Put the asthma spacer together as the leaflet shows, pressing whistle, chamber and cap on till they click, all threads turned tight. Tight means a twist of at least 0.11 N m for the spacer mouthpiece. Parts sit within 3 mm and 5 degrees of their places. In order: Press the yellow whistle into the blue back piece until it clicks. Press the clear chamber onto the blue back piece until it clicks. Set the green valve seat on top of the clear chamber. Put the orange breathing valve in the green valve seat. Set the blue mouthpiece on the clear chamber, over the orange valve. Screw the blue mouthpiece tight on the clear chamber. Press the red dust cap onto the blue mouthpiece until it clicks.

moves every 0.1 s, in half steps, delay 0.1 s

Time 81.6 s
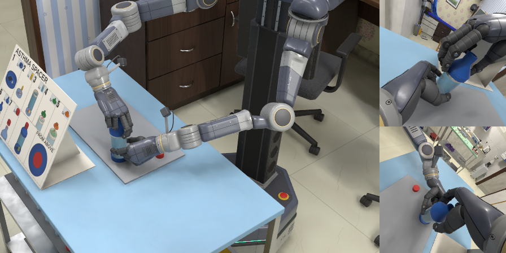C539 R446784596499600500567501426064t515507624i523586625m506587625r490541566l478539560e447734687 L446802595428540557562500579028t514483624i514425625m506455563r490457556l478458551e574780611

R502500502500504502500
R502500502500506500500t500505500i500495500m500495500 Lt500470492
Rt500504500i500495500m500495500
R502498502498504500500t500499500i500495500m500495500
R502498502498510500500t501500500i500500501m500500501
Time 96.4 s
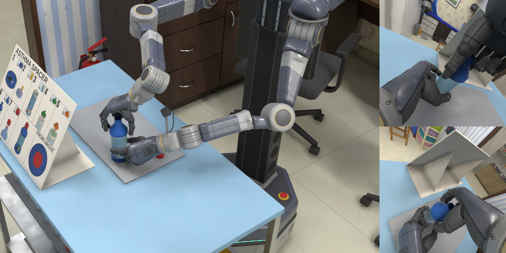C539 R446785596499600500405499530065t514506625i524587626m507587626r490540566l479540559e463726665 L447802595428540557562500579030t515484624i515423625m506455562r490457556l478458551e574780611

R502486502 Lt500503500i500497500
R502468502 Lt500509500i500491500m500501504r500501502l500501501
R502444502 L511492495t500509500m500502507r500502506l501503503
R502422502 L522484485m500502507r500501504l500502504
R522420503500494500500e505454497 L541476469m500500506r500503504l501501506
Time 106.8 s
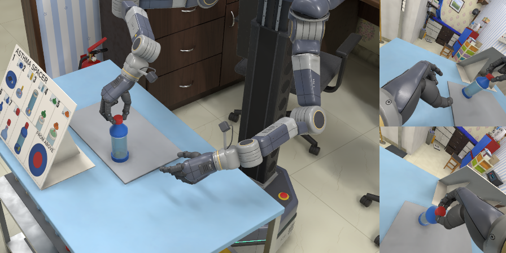C539 R446774596503600495411501455020t516527624i522563625m505562624r490543556l478542550e446720687 L489789562428540557562500579046t515495624i514412625m506457574r490460566l478461559e598780607

hold
hold
R501516504t502529490i498486495m500489496
R501508504t500514496i499493498m500495498
R501500504t500499500i499500500m499500500
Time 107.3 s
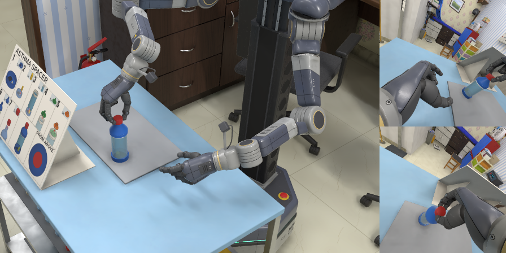C539 R446774596504600495411501455021t517527625i524563625m506562624r490543556l478542550e446720687 L489789562428540557562500579046t515495624i514412625m506457574r490460566l478461559e598780607

R502500502t500498500i500501500m500501500
Rt500498500i500503500m500503500
R501500504t500497500i500504500m500504500
R501496504t499493500i500510500m500510501r500498502l500499502
R502484502t499486500i500517500m501517501r500499504l500499503
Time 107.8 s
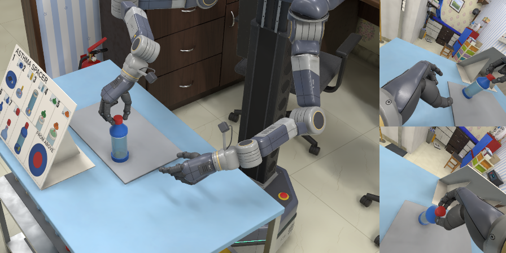C539 R446774596504600496411502455029t516523625i524567625m505566624r490543556l478542550e446720687 L489789562428540557562500579046t515495624i514412625m506457574r490460566l478461559e598780607

R501468504t499487500i500516500m501516501r500498507l501498506e502478500
R502452516l501499503
R505444535t500497500m500504500r500500504
R510452560m500502500r500500502l500500502
R511468580r500500502
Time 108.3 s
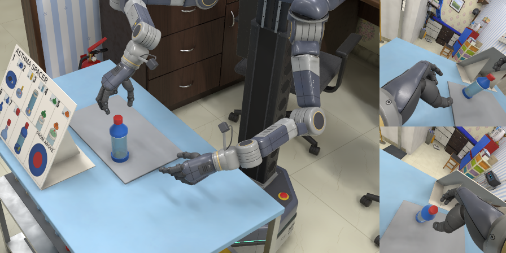C539 R447764601504600496411502455060t515509625i524584626m506584625r490541563l479540556e445715690 L489789562428540557562500579046t515495624i514412625m506457574r490460566l478461559e598781607

R510480588e478484574
R511486584r500500502l500500502e482488570
R511492568r500499501e488492557
R509496552
R506496533
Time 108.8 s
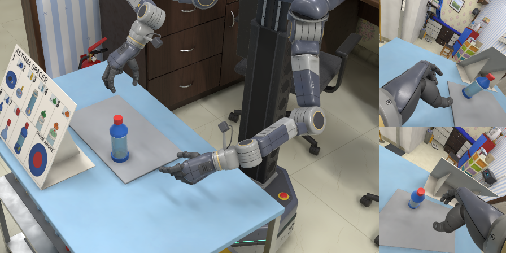C539 R449759623504600495411501455060t515509625i524584625m506584625r490540566l478540559e440710710 L489789562428540557562500579046t515495624i514412625m506457574r490460566l478461559e598781607

R503498519l501499501
hold
hold
hold
hold
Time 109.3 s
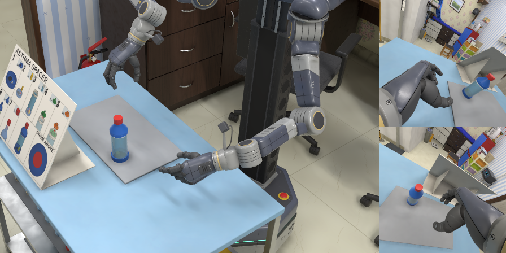C539 R449759625504600496411502455060t515509625i524584625m506584625r490540566l479539560e440710712 L489789562428541557562500579046t515495624i514412625m506457574r490460566l478461559e598780607

hold
hold
hold
hold
hold
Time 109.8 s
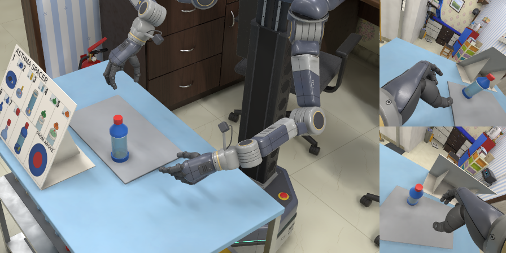C539 R449759625504600496411502455060t515509625i524584625m506584625r490540566l479539560e440710712 L489789562428541557562500579046t515495624i514412625m506457574r490460566l478461559e598781607

done
